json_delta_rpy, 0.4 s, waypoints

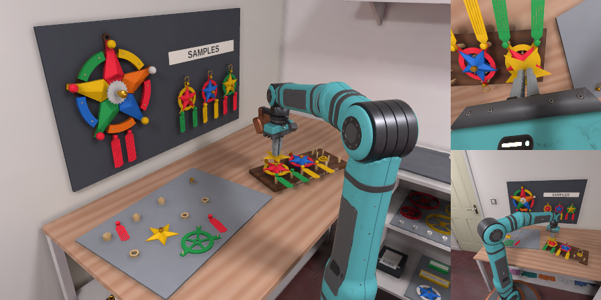R 372 -435 124, 1 1 -100, 45 89 1, 7. Camera 85 719 708, 36 -82 -44, -92 -39 -1

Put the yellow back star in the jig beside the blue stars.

{"arm": {"position": {"x": -91.6, "y": -127.6, "z": -1.1}, "rotation": {"roll": -0.5, "pitch": 0.2, "yaw": -7.0}, "grip": 0.00}}
